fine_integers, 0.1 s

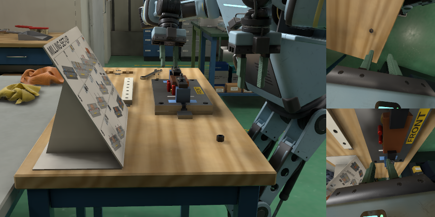R 378 -14 133, 11 48 -87, -99 7 -9, 31. L 301 406 163, 0 0 -100, -100 8 0, 39. Base. Camera 757 1215 375, -27 -92 -30, -96 28 2
37767,-1436,13322,-18546,19471,3859,3142,30064,40571,16294,21281,-23090,1,3947,0,0,0

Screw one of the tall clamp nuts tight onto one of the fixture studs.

40296,-6761,13008,-19555,19069,3284,3142,30067,40544,16311,21283,-23094,-10,3947,2,0,0
